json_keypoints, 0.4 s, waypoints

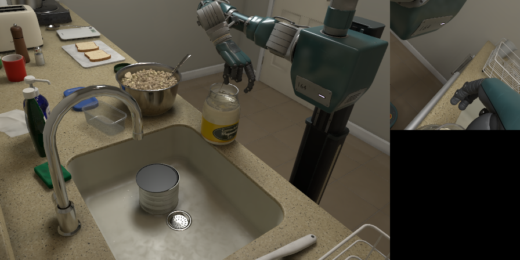R 278 -144 374, -2 7 -100, -21 97 7, 67, tips 15 6 125, 24 88 125, 6 88 125, -10 40 66, -21 39 59. Camera 942 525 824, -50 -66 -56, -82 57 7
{"arm": {"points": [280.5, -151.5, 493.5, 286.8, -185.9, 370.8, 268.3, -101.2, 376.9], "thumb": [15.4, 6.0, 124.6], "index": [24.2, 87.5, 125.3], "middle": [6.3, 88.2, 125.0], "ring": [-9.8, 40.1, 66.1], "little": [-21.5, 38.6, 59.5]}}

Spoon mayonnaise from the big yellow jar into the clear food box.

{"arm": {"points": [277.3, -151.1, 493.3, 286.3, -186.6, 370.9, 261.8, -102.6, 376.1], "thumb": [14.7, 5.6, 124.6], "index": [24.1, 87.4, 125.2], "middle": [6.3, 88.4, 125.1], "ring": [-9.9, 40.2, 66.9], "little": [-21.3, 38.6, 59.5]}}
